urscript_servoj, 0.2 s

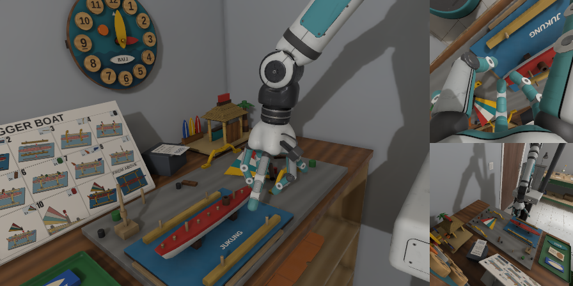R joints -13 5 136 4 32 9, 428 98 116, 10 6 -99, 99 1 10, 30, tips 0 -24 147, 112 -36 130, 13 18 147, -14 19 146, -112 -37 130. Torso joints 660. Base. Camera 119 589 432, 64 -69 -35, -75 -66 -6
servoj([-0.2333, 0.0813, 2.3817, 0.0662, 0.5668, 0.1630])
rq_move(206)
set_thumb([0.000, -0.024, 0.147])
set_index([0.112, -0.036, 0.130])
set_middle([0.013, 0.018, 0.147])
set_ring([-0.014, 0.019, 0.146])
set_little([-0.112, -0.037, 0.130])
set_torso([0.660])
set_base([0.000, 0.000, 0.0000])

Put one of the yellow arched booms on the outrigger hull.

servoj([-0.0920, 0.1188, 2.3337, 0.0557, 0.6184, 0.0399])
rq_move(207)
set_index([0.113, -0.037, 0.129])
set_ring([-0.013, 0.018, 0.146])
set_little([-0.112, -0.036, 0.130])
